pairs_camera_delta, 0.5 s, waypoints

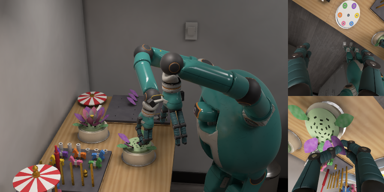R -16 198 1857, -22 83 52, 52 55 -66, 0, tips 0 6 136, 12 18 148, -12 17 148. L 91 111 1356, 2 90 44, -36 -40 84, 126, tips 0 75 145, 12 -74 147, -12 -74 147. Base. Camera 1148, -2 -89 -45

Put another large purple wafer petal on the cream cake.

R: position x=+5 y=+7 z=+5 rotation rx=+1.7 ry=-1.1 rz=-2.0 thumb thumb_x=+0 thumb_y=+2 thumb_z=-1 index index_x=+0 index_y=-2 index_z=-1 middle middle_x=+0 middle_y=-3 middle_z=-1 | L: position x=+0 y=+0 z=+0 | base forward=+0 left=+0 turn_left=+0.0
